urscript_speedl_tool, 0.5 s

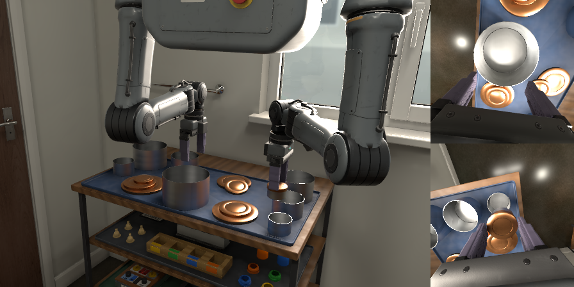R 199 408 963, 0 100 0, -48 0 -88, 59. L -63 387 1139, 0 100 0, 47 0 88, 94. Base. Camera 576, 1 29 96, 100 -3 0

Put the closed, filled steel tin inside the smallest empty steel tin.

speedl(in_tool([0.000, 0.000, 0.000, 0.00, 0.00, 0.00]), a=5) # right
rq_move(105) # right
speedl(in_tool([0.000, 0.000, 0.000, 0.00, 0.00, 0.00]), a=5) # left
rq_move(0) # left
set_base([0.001, -0.036, -0.004])
